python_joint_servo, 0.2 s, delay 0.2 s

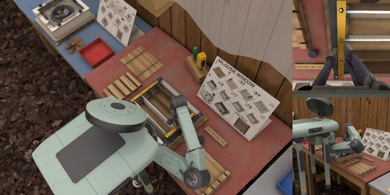R joints 87 103 -51 143 -51 101 -116, 448 -40 101, 0 0 -100, 0 100 0, 17. Torso joints 585. Base. Camera 0 -564 1520, 25 47 -85, 77 -63 -12
arm.servo_j([1.515, 1.797, -0.889, 2.491, -0.883, 1.763, -2.019])
arm.gripper.move(0.017)
torso.move(0.585)
base.move(0.000, 0.000, 0.000)

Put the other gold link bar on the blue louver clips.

arm.servo_j([1.515, 1.793, -0.896, 2.495, -0.890, 1.761, -2.018])
arm.gripper.move(0.032)
